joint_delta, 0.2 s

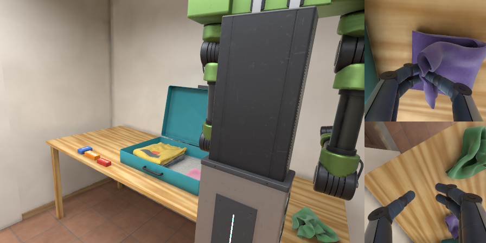R joints -3 -11 119 -16 -66 -156, 471 -228 202, 9 0 -100, -94 34 -8, 38, tips 0 -28 146, 12 27 146, -12 27 146. L joints 0 -2 87 36 -87 84, 439 167 46, 1 7 -100, -5 -100 -7, 0, tips 0 6 141, 12 -10 144, -12 -9 144. Torso joints 760. Base. Camera -706 -159 636, 80 55 -23, 57 -82 6

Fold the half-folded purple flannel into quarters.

R500500500500500500501t500501500i500500500m500500500 L502501498499499498500t500483491i500516493m500515493 B500500500
